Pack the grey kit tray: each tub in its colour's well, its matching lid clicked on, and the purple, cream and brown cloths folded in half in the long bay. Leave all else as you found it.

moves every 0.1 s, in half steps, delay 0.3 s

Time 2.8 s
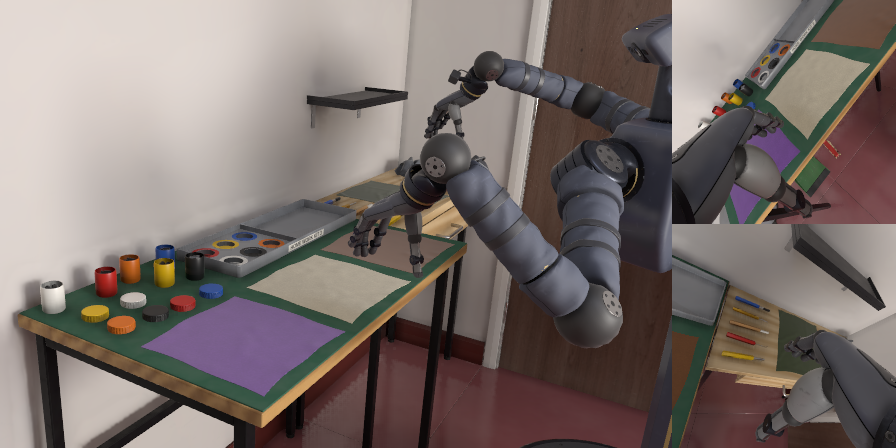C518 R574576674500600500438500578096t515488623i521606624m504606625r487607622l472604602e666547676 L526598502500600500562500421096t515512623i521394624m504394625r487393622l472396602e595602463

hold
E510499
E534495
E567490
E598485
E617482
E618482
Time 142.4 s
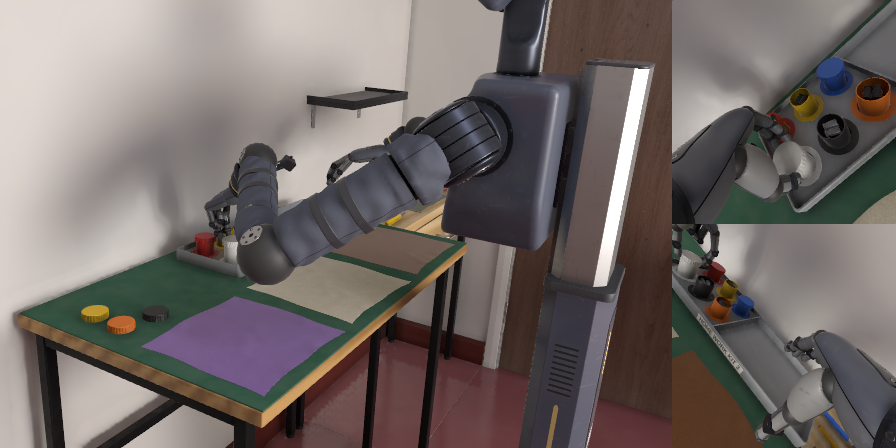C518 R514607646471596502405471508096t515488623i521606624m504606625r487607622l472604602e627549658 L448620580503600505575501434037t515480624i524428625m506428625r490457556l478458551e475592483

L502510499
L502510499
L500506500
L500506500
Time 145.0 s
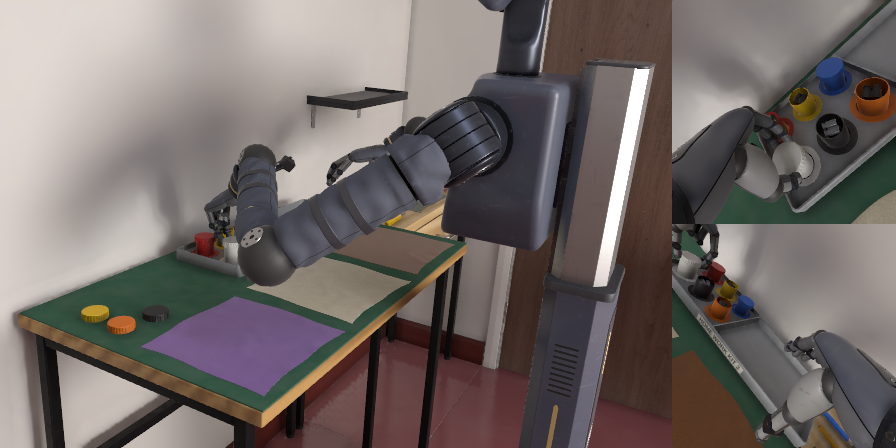C518 R514607646471596502405471508096t515488623i521606624m504606625r487607622l472604602e627549658 L448620580504600505575500434037t515480624i524428625m505428625r490457556l478458551e476592483

Lm500514496
hold
hold
hold
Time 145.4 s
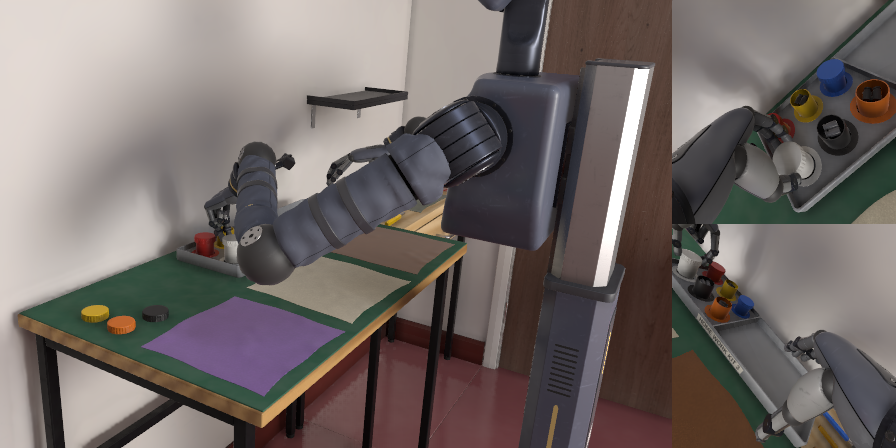C518 R514607646471596502405471508096t515488623i521606624m504606625r487607622l472604602e627549658 L448619580504600505575500434038t514480624i524428625m506428625r490457556l478458551e475592483

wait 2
L502502499499500503500t503470491i498516496m500515495
hold
L503502501497500503500t504469491i498517496m500516495
Lt504468490m500516494
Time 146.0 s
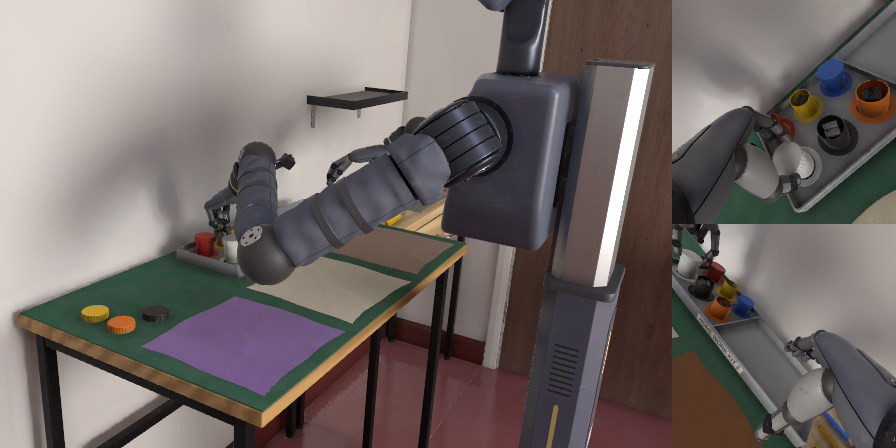C518 R514607646471596502405471508096t515488623i521606624m504606625r487607622l472604602e627549658 L448619580504600505575500434038t514480624i524428625m506428625r490457556l478458551e475592483

L501504502499500503500t504467490m499517494
L500508500t504467489i497518495
L500512500t504466489
L500510500m500518494
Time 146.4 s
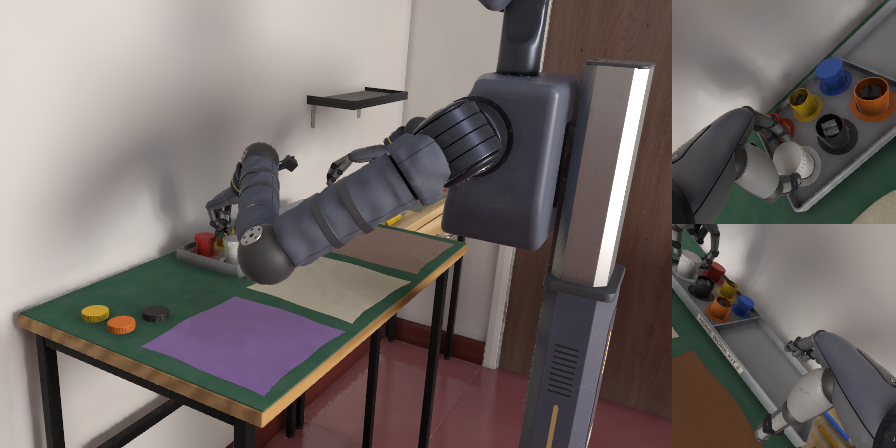C518 R514607646471596502405471508096t515488623i521606624m504606625r487607622l472604602e627549658 L448620580501600503575501434037t515480624i525428625m506428625r490457556l478458551e476592484

L502508499
L502506499m500517494
hold
hold
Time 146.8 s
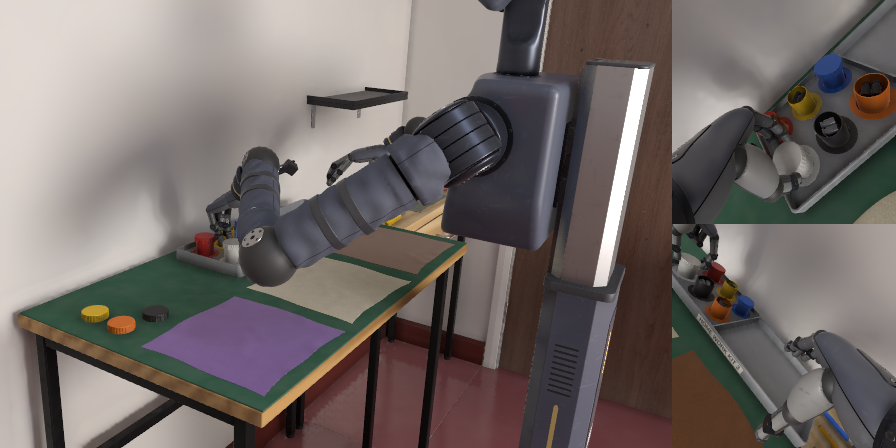C518 R514607646471596502405471507096t515488623i521606624m504606625r487607622l472604602e627549658 L448622580501600503575501434037t515480624i524428625m506428625r490457556l478458551e476593484

Lt502473493i498514497m500513496
Lt500491499i499505500m500505499
Lt500501500i500499500m500499500
Lt500502500i500498500m500498500
Lt500502500i500497500m500497500
Lt500503500i500496500m500496500
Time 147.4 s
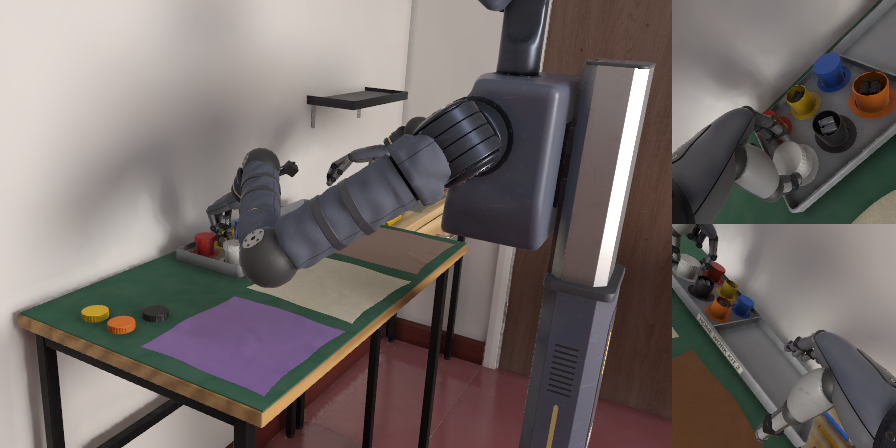C518 R514607646471596502405471508096t515488623i521606624m504606625r487607622l472604602e627549658 L448622580501600503575501434038t515481624i524427626m506428625r490457556l478458551e476593484

Lt500509500i500491500m500490500r500502503l501502502
Lt500507500i500493500m500492500r500502507l500501503
Lt500504500r500500505l500502506
Lm501499500r500500502l500501504
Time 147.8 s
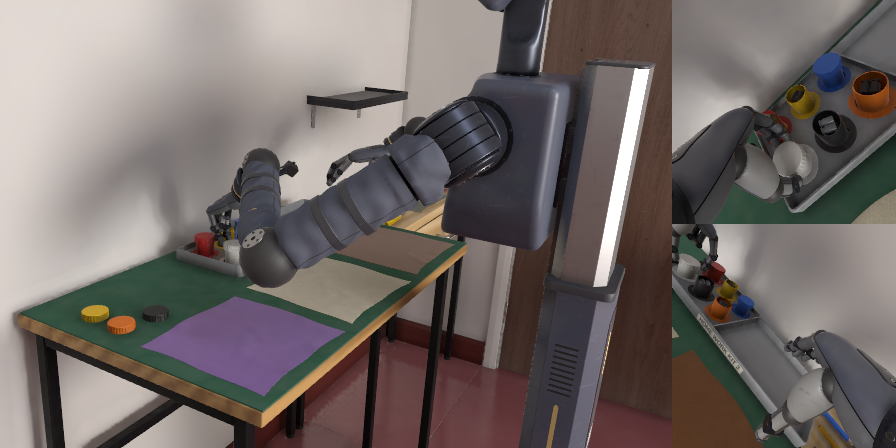C518 R514607646471596502405471508096t515488623i521606624m504606625r487607622l472604602e627549658 L448623580501600503575501434047t515485625i524423626m506423626r490457556l478458551e476593484

Lt500499500r500500502l500500502
Ll501500502
Lr500500502
Lr500500502l500500502
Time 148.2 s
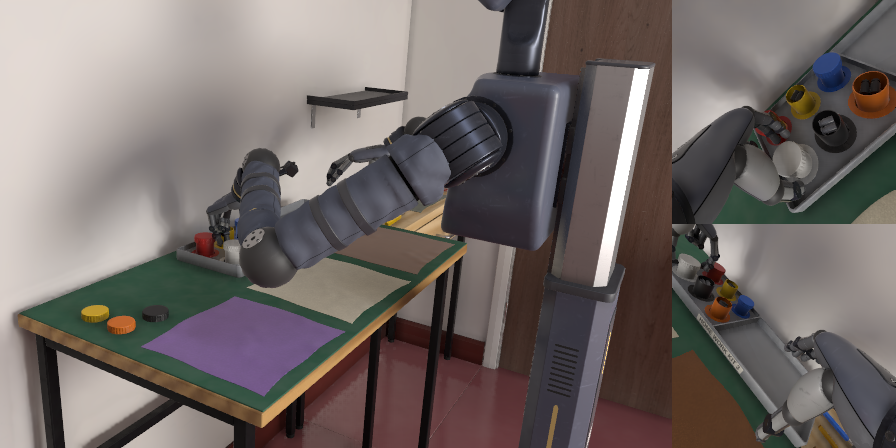C518 R514607646471596502405471508096t515488623i521606624m504606625r487607622l472604602e627549658 L448623580501600503575501434059t515491625i524417626m506416625r490458562l478461557e476593484

Ll500500501
Lr500501501
L500492500r500501501
L499484498
L499474498
L498470494
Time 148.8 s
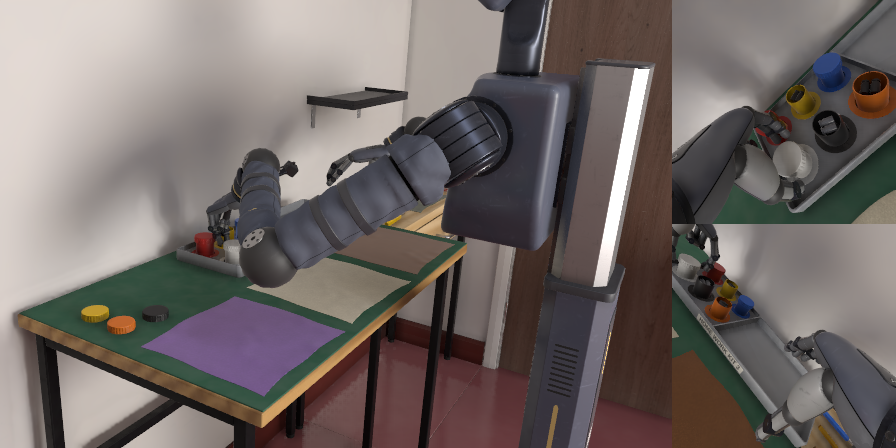C518 R514607646471596502405471508096t515488623i521606624m504606625r487607622l472604602e627549658 L448623580501600503575501434058t515490625i524417626m507416625r490459565l478461559e476593484

L491474480e489482485
L485482463498498501500
L478492448496498502500
L474498439
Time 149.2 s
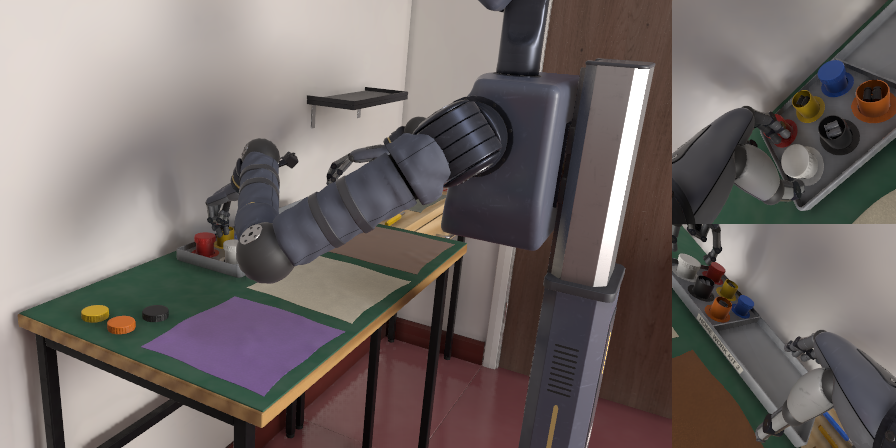C518 R514607646471596502405471508096t515488623i521606624m504606625r487607622l472604602e627549658 L447616578501600503575501434058t515490625i524417626m507416625r490460566l479461559e474590482

L474500437498500501500
L473504435498498501500
L475508435497498499500
L473508435
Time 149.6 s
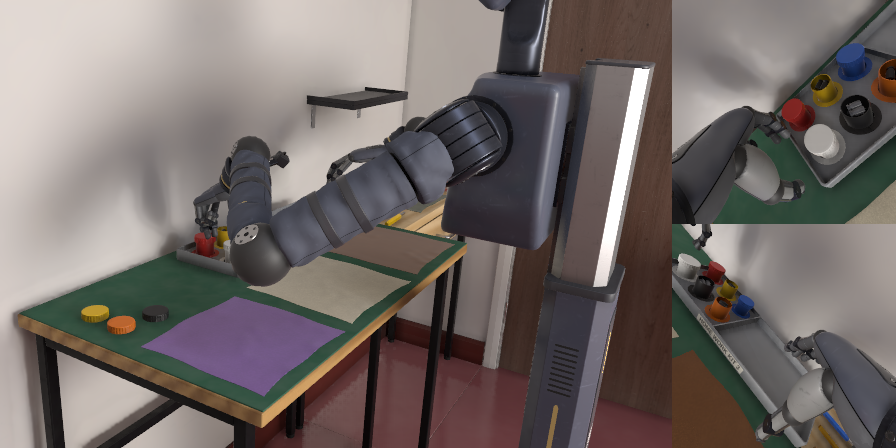C518 R514607646471596502405471507096t515488623i521606624m504606625r487607622l472604602e627549658 L442615565500600501576501434058t515490625i524417626m507416625r490460566l479461559e474588472

L474508437
L474510437500498500500
L473512435
L473512435500498500500e512478445
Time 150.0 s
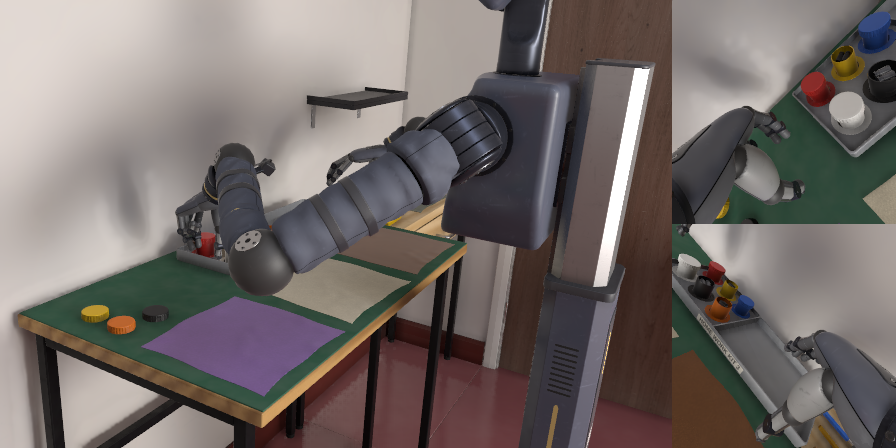C518 R514607646471596502405471507096t515488623i521606624m504606625r487607622l472604602e627549658 L437617553500600500576500435058t515490625i524417626m507416625r490460566l479461559e475587462

L473510435
L473510435500498500500
L476512437
L476512437
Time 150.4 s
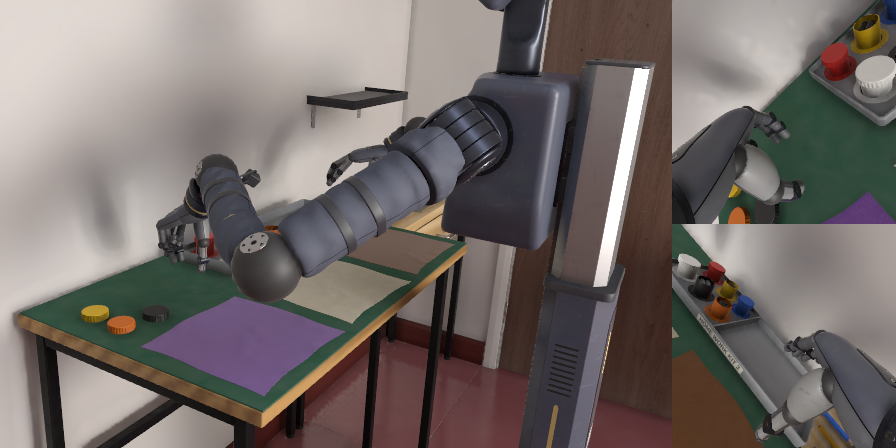C518 R514607646471596502405471507096t515488623i521606624m504606625r487607622l472604602e627549658 L431619539500600500577500436058t515490625i524417626m507416625r490460566l479461559e478583450

L473510435500498500500
L474514439
L481528456
L489538474
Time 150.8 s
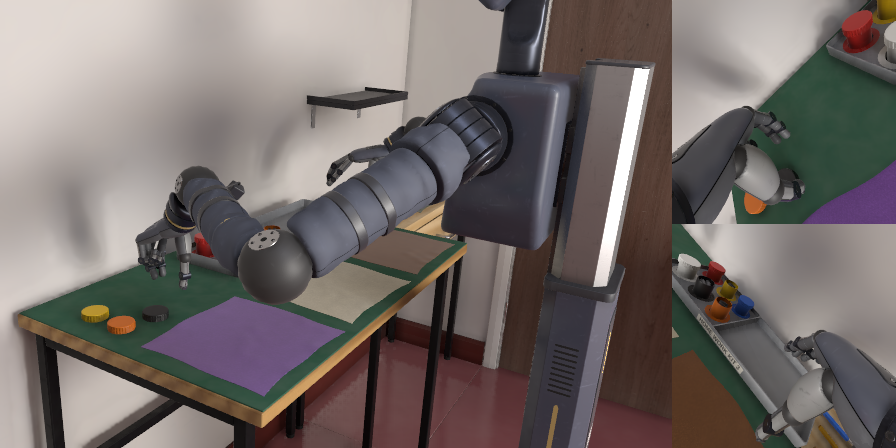C518 R514607646471596502405471507096t515488623i521606624m504606625r487607622l472604602e627549658 L426622525500600500577500437058t515490625i524417626m507416625r490460566l479461559e482579440

L495540489
L498534496
L500528500
L501520502
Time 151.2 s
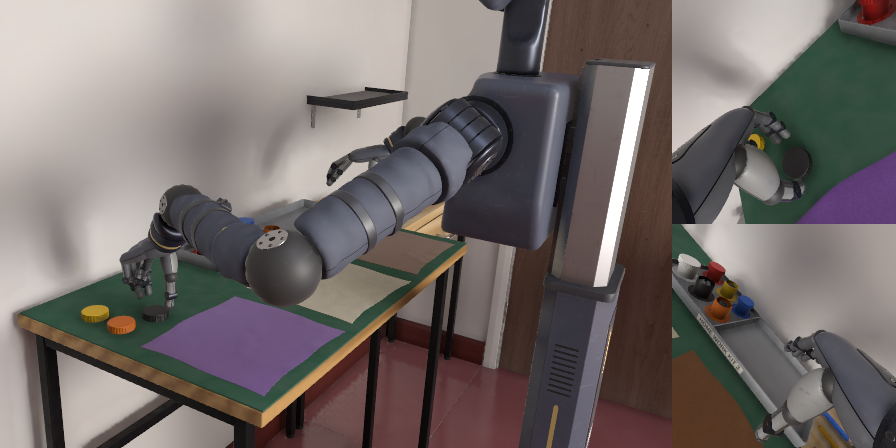C518 R514607646471596502405471508096t515488623i521606624m504606625r487607622l472604602e627549658 L422629517500600500578500437058t515490625i524417626m507416625r490460566l479461559e485577434

hold
L500504500
hold
hold
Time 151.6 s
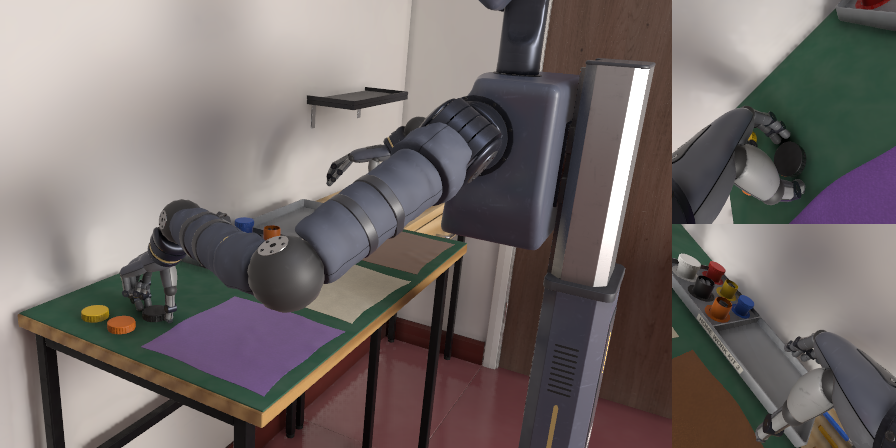C518 R514607646471596502405471508096t515488623i521606624m504606625r487607622l472604602e627549658 L422633517500600500578500437058t515490625i524417626m507417625r490460566l479461559e486579435

Lt500496500i500504500m500504500
Lt500495500m500505500
Li500504500
Lt500496500i500506500m500505500
Lt500496500m500505500
Lt500496500i500506500m500505500
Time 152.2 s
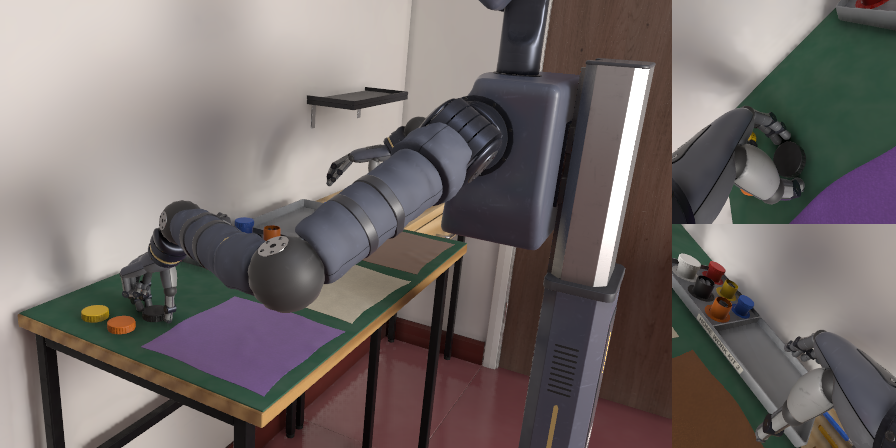C518 R514607646471596502405471508096t515488623i521606624m504606625r487607622l472604602e627549658 L422634517500600500578500437053t515487625i524420626m507419625r490460566l479461559e486579435

Lt500496500i500507500m500505500
Lt500496500i500504500m500505500
Lt500499500m500501500
Lt501485497i499509498m499506498r500500499l500500499
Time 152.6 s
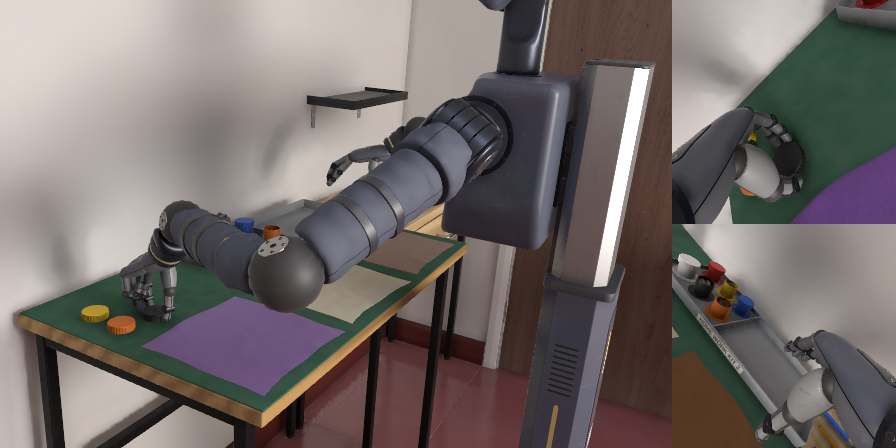C518 R514607646471596502405471508096t515488623i521606624m504606625r487607622l472604602e627549658 L422633517500600500578500437043t515483625i524425626m507424625r490460566l479461559e486579435

Lt502470491i498516495m499513495r500500497l500500497
Lt504460485i497522493m499519493l501500497
Lt504462486r500500497
Lt504462486i497522493m500520493r500500497l501499498
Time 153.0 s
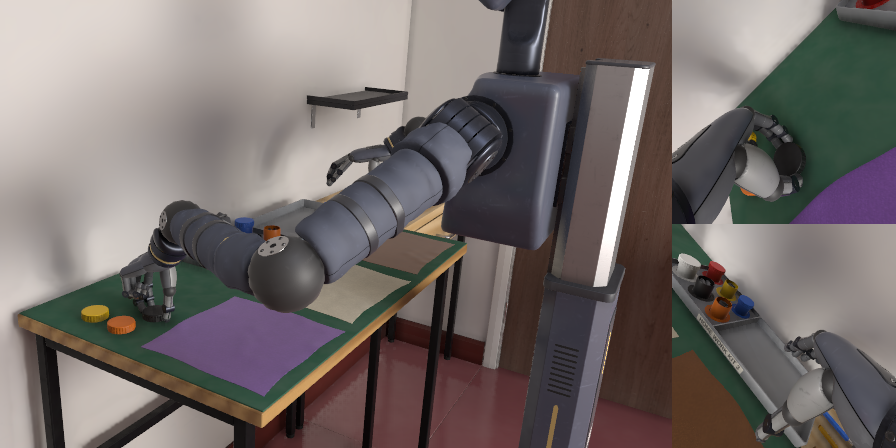C518 R514607646471596502405471508096t515488623i521606624m504606625r487607622l472604602e627549658 L422633517500600500578500437039t515481624i524428626m506426625r490460565l478461558e486579435

Ll500499498
Lr500500497l500500498
Ll500500498
L500498500r500499497l500499498
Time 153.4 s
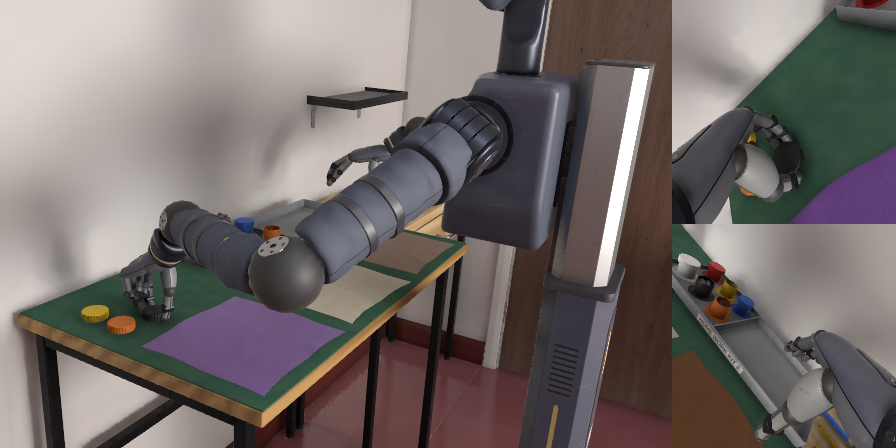C518 R514607646471596502405471508096t515488623i521606624m504606625r487607622l472604602e627549658 L422634517500600500578500437037t515479624i524428625m506427625r490460562l479460556e486579435

L500492500
L500484500
L499474498i498522494r499499499l500499499
L500466500
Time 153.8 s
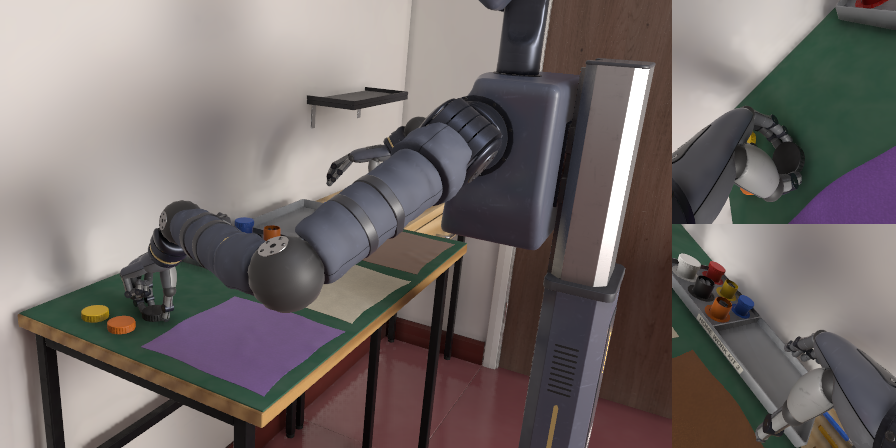C518 R514607646471596502405471507096t515488623i521606624m504606625r487607622l472604602e627549658 L422633517500600500578500437037t515480624i524428625m507427625r491459558l479459552e486579435

L504460509
L509458522m499519493r500499499
L519468540500502500500
L525480555
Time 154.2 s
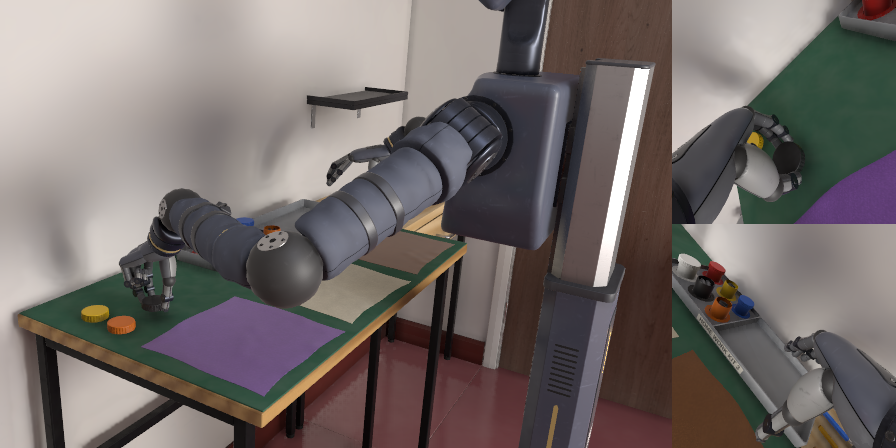C518 R514607646471596502405471507096t515488623i521606624m504606625r487607622l472604602e627549658 L422627517500600500578500437037t515480624i525429626m507427625r490458557l478458551e485577434

L528486562500504500500
L527486565500504500500
L528488562500504500500
L528488562500504500500
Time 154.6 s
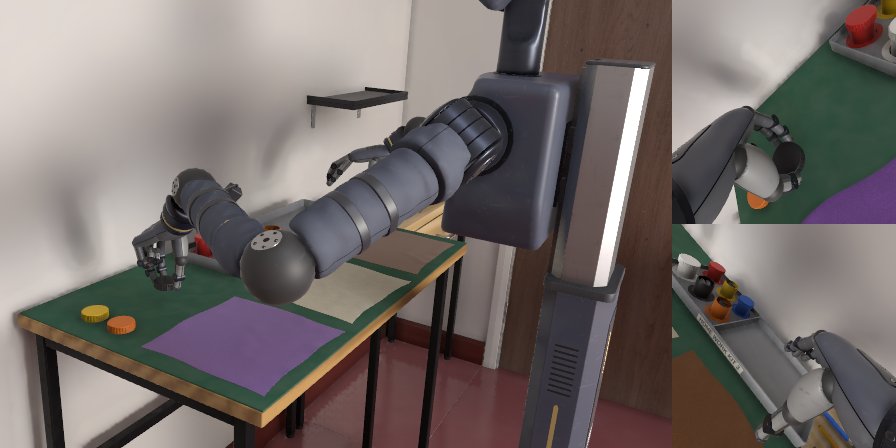C518 R514607646471596502405471508096t515488623i521606624m504606625r487607622l472604602e627549658 L427621528500600500577500436037t515480624i525429626m507427625r490458556l478458551e482580440

L528488562500504500500e481510547
L529486564
L529488564500504500500
L528488562
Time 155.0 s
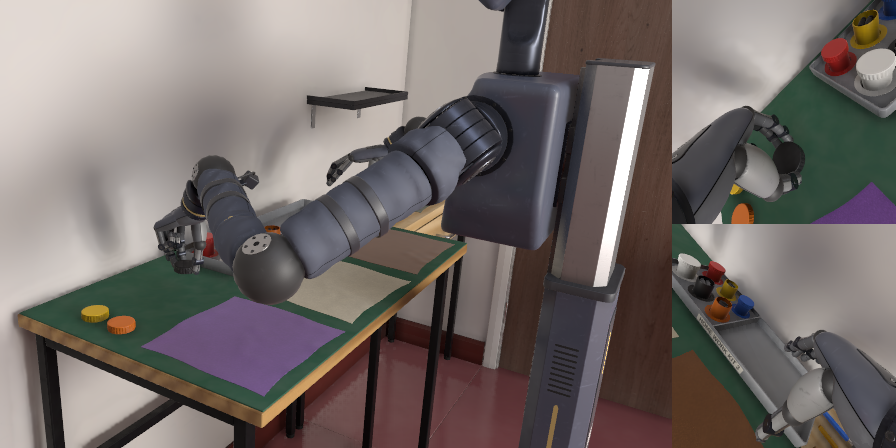C518 R514607646471596502405471508096t515488623i521606624m504606625r487607622l472604602e627549658 L432619540500600500575500434037t515480624i525429626m507427625r490458556l478458551e479583448

L528488562500504500500
L528492562
L529496564500504500500
L529496564
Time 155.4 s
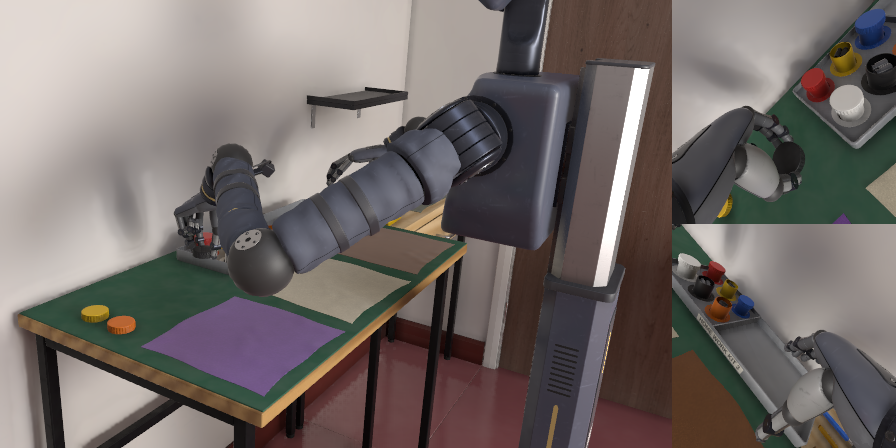C518 R514607646471596502405471508096t515488623i521606624m504606625r487607622l472604602e627549658 L438616554500600500574500432037t515480624i525429626m507427625r490458556l478458551e476585459

L529498564500504500500
L528500562500504500500
L528498562
L529498564501504502500
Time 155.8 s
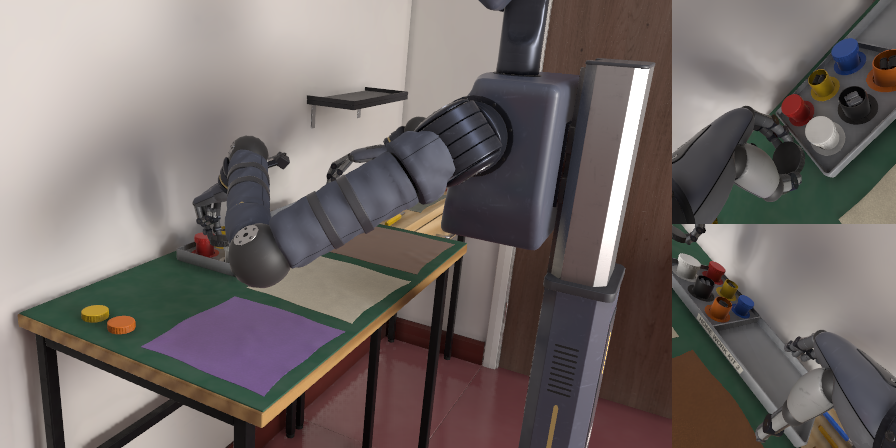C518 R514607646471596502405471508096t515488623i521606624m504606625r487607622l472604602e627549658 L446615569500600500571500430037t515480624i525429626m507427625r490458556l478458551e474588475

L529500564e501498558
L528500562500504500500
L526500556
L523502549
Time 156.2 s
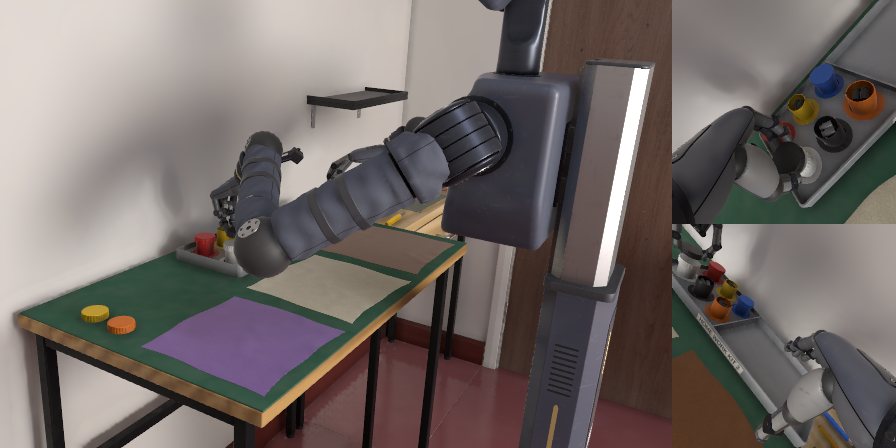C518 R514607646471596502405471508096t515488623i521606624m504606625r487607622l472604602e627549658 L451615581500600500570500428037t515480624i525429626m507427625r490458556l478458551e474589485

L517510534502502499500
L509518522
L505520511t505461485i496522493r500499500
L503516503
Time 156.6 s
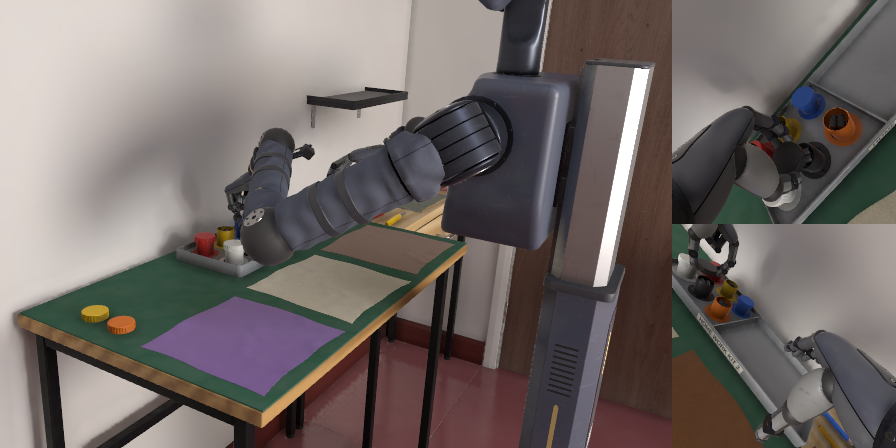C518 R514607646471596502405471508096t515488623i521606624m504606625r487607622l472604602e627549658 L456615593500600500569500427037t515480624i525429626m507427625r490458556l478458551e475589497

L502510499
hold
hold
hold
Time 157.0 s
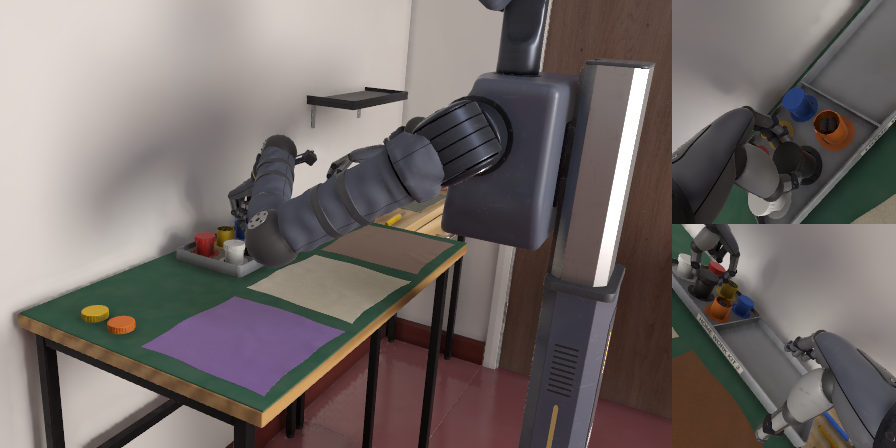C518 R513607646471596502405471507096t515488623i521606624m504606625r487607622l472604602e627549658 L457619595500600500568500427037t516480624i525428626m507427625r490457556l478458551e476590499

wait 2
L500500500502500499500
L499502498
L499502498504500498500
L499504498
L500506500502500499500
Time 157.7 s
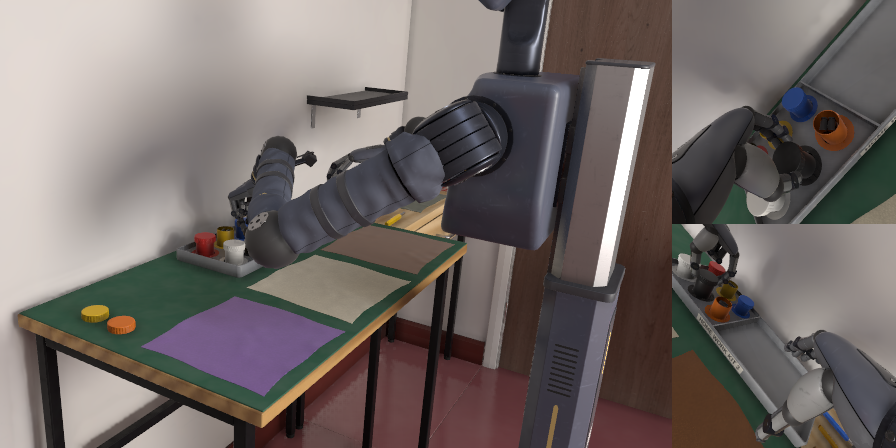C518 R514607646471596502405471508096t515488623i521606624m504606625r487607622l472604602e627549658 L457619595501600501568500427037t516480624i525428626m507427625r490457556l478458551e477591498

L500508500
L500510500
L499510498
L499506498
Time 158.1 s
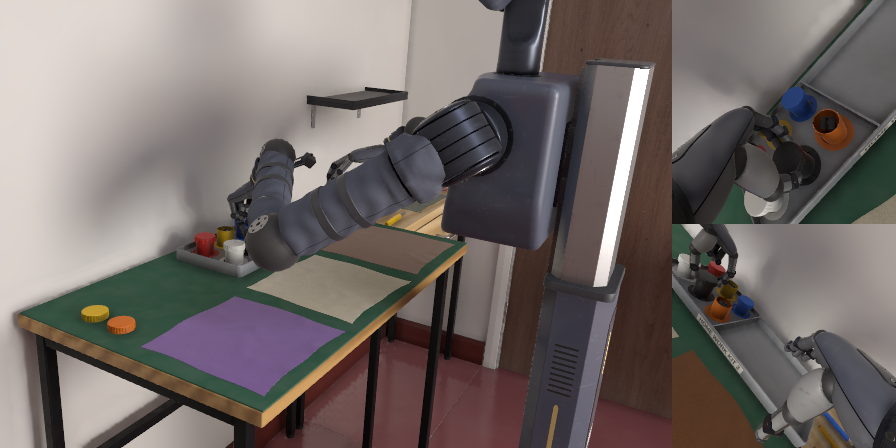C518 R514607646471596502405471508096t515488623i521606624m504606625r487607622l472604602e627549658 L457621595501600503568501427037t516480624i525428626m507427625r490457556l478458551e477592497

L500504500
L500506500
L500508500
L500510500
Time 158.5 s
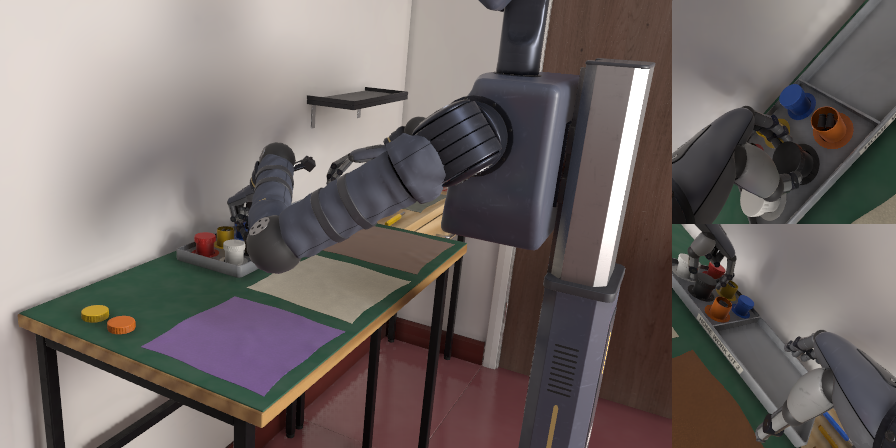C518 R514607646471596502405471508096t515488623i521606624m504606625r487607622l472604602e627549658 L457622595501600503568501427037t516480624i525428626m507427625r490457556l478458551e477592497

L500512500
L500514500
L500518500
L500520500
L499520498
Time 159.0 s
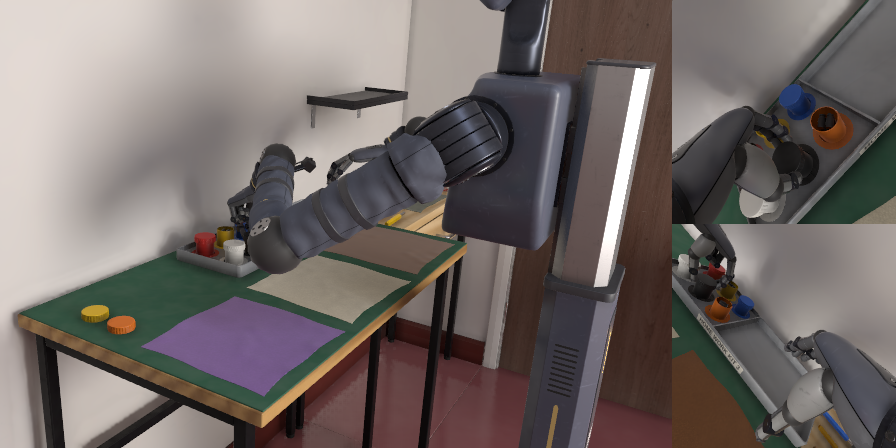C518 R514607646471596502405471507096t515488623i521606624m504606625r487607622l472604602e627549658 L457623595501600503568502427037t516480624i524429625m507427625r490457556l478458551e478593497

hold
L500520500
Lt503461486m499518495
L499520498
hold
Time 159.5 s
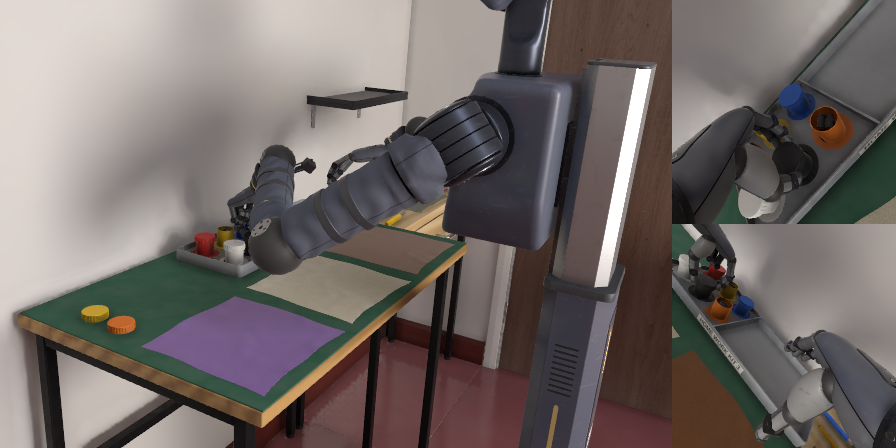C518 R514607646471596502405471507096t515488623i521606624m504606625r487607622l472604602e627549658 L457623595501600504568502427037t516480624i524429625m506428624r490457556l478458551e478593497

L499518498
L499514498
L499508498
L499504498
L499498498
L499492498
L500488500
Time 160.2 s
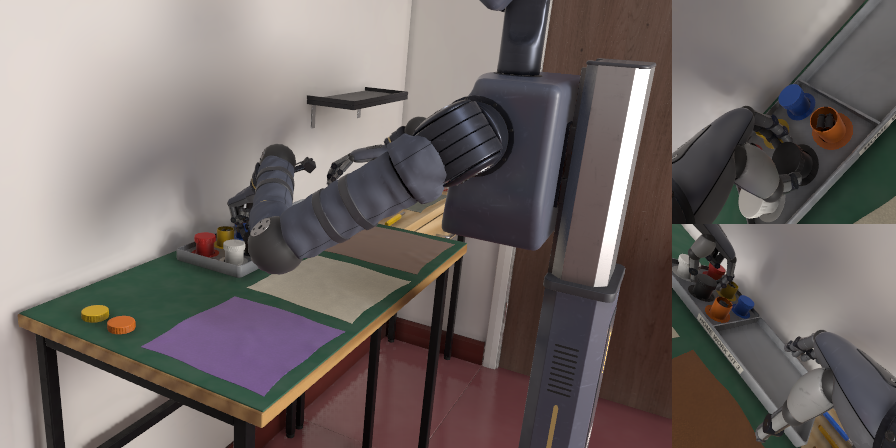C518 R514607646471596502405471508096t515488623i521606624m504606625r487607622l472604602e627549658 L457623595501600503568502427037t515480624i524429625m506427625r490457556l478458551e478593497

L500486500
L502488499
L500490500
hold
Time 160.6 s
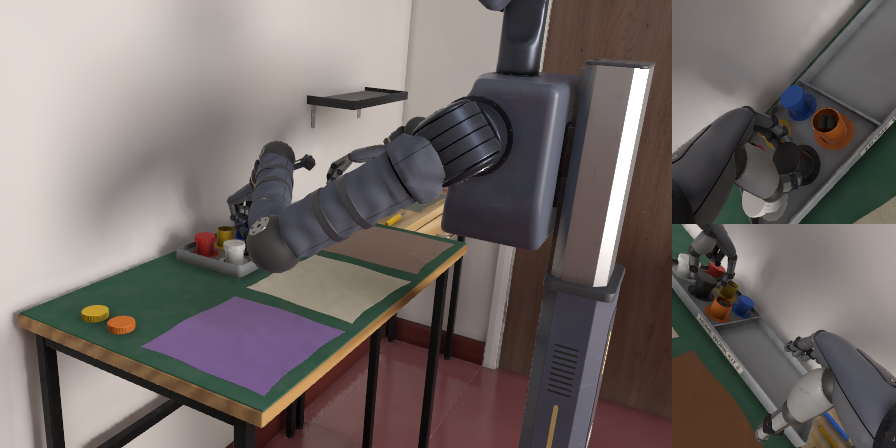C518 R514607646471596502405471508096t515488623i521606624m504606625r487607622l472604602e627549658 L457621595501600503568501427037t515480624i524429625m506427625r490457556l478458551e477592497

L500498500
hold
hold
hold
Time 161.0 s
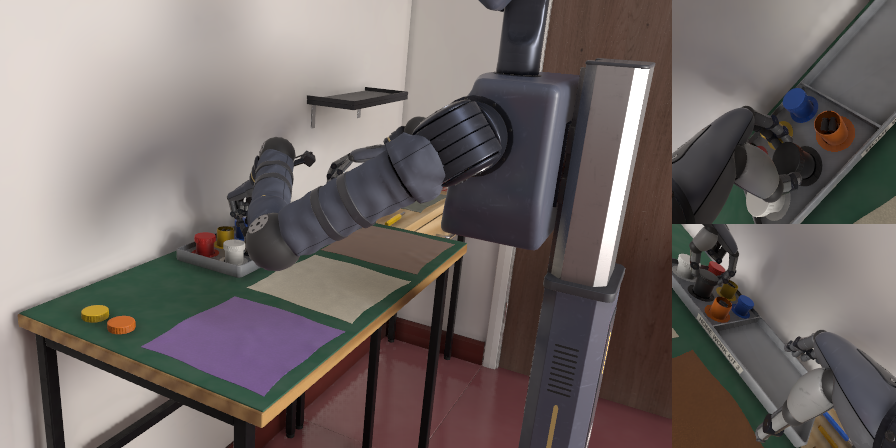C518 R514607646471596502405471508096t515488623i521606624m504606625r487607622l472604602e627549658 L457619595501600503568501427037t515480624i524429625m506427625r490457556l478458551e477591498

L500502500499500503500
hold
L503500501499500503500
L503500501497500503500
L503502501
L501502502497500503500
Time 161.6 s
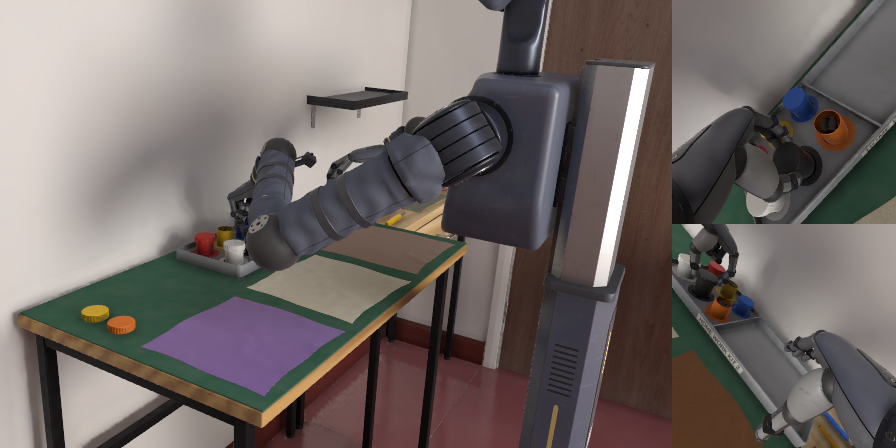C518 R514607646471596502405471508096t515488623i521606624m504606625r487607622l472604602e627549658 L457620595500600502568502427037t515480624i524429625m506427625r490457556l478458551e477592498

L501502502
L501504502
L502508499
L502510499
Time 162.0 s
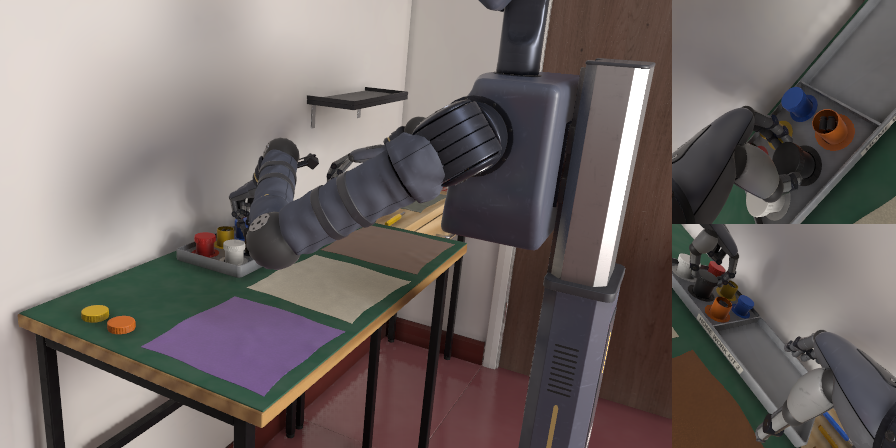C518 R514607646471596502405471508096t515488623i521606624m504606625r487607622l472604602e627549658 L457620596497600500568502427037t515480624i524429625m506427625r490457556l478458551e477591499

L500510500m500519493
L500508500
L500506500
hold
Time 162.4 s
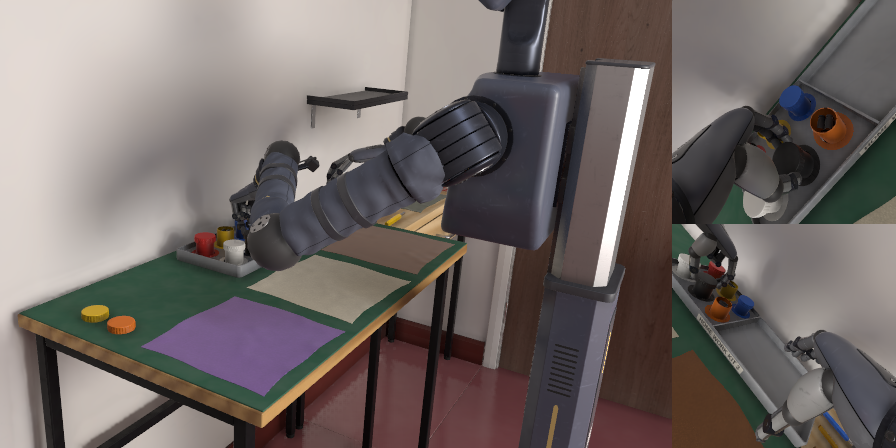C518 R514607646471596502405471507096t515488623i521606624m504606625r487607622l472604602e627549658 L457622596497600500568502427037t515480624i524429625m506427625r490457556l478458551e478592499

hold
Lt503469491i497516496m500514495
Lt501489498i499506499m500505499
Lt500501500i500499500m500499500
Lt500502500i500498500m500498500
Lt500502500i500497500m500497500
Lt500503500i500496500m500496500
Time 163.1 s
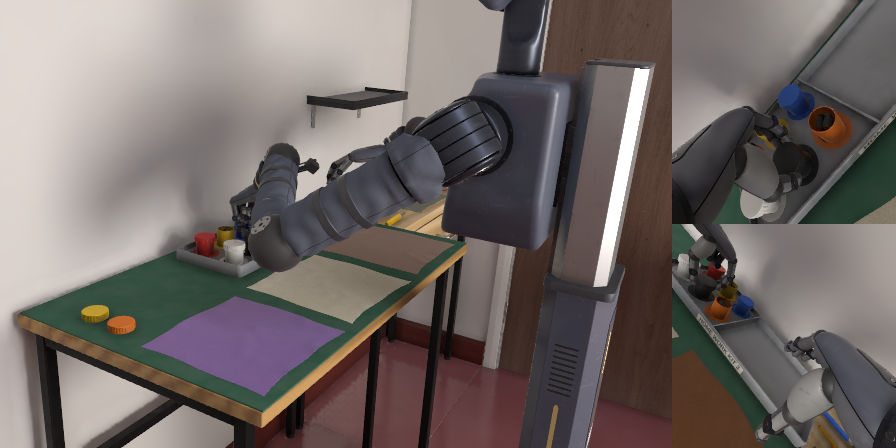C518 R514607646471596502405471507096t515488623i521606624m504606625r487607622l472604602e627549658 L457623596497600500568502427038t515481624i524429625m507427625r490457556l478458551e478592499

Lt500510500i500490500m500490500r500502503l501502502
Lt500507500i500492500m500493500r500503504l500501503
Lr500502507l500502505
Lt501500500
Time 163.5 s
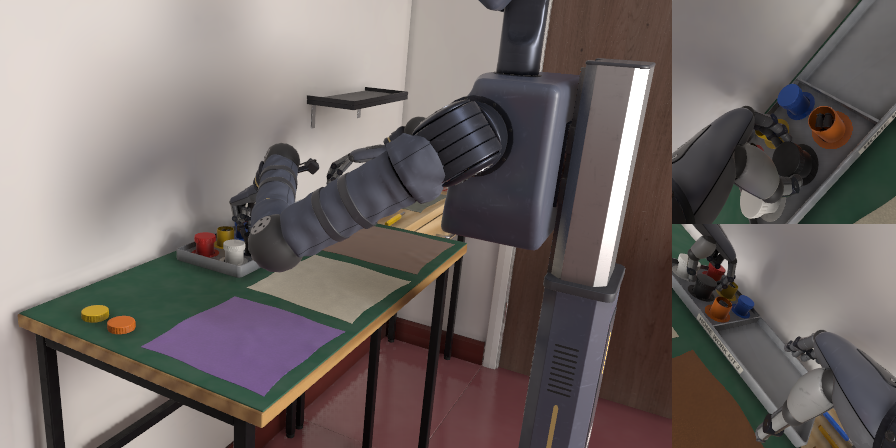C518 R514607646471596502405471508096t515488623i521606624m504606625r487607622l472604602e627549658 L457623596497600500568502427045t515484624i524425626m507423626r490457556l478458551e478592499

Lt500499500r500500504
Li499500500l500500502
Lr500500502
Ll501500502
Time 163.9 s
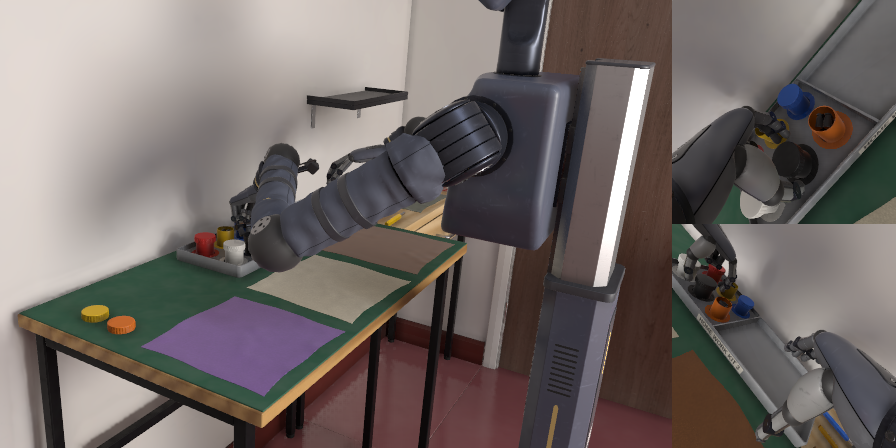C518 R514607646471596502405471508096t515488623i521606624m504606625r487607622l472604602e627549658 L457623596497600500568502427059t515491624i524417626m507416626r490460563l478461557e478592499

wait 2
L500492500e493492499
L499484498
L499474498
L498468494
